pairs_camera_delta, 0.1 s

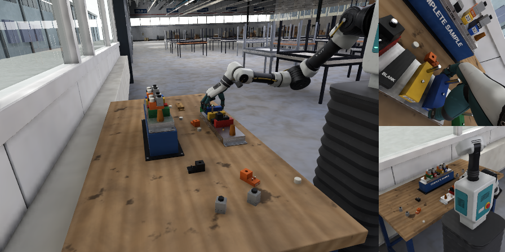R 126 -93 1229, -1 82 58, -98 11 -18, 80, tips 15 0 124, 24 95 126, 7 95 125, -10 43 56, -22 42 51. Base. Camera 1327, -4 -93 -37

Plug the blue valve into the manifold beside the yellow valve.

position x=+0 y=+5 z=+1 grip=-15 thumb thumb_x=+2 thumb_y=+41 thumb_z=-5 index index_x=-1 index_y=-21 index_z=+1 middle middle_x=-1 middle_y=-20 middle_z=-2 ring ring_x=+0 ring_y=+0 ring_z=+0 little little_x=+0 little_y=+0 little_z=+0 | base forward=+0 left=+0 turn_left=+0.0
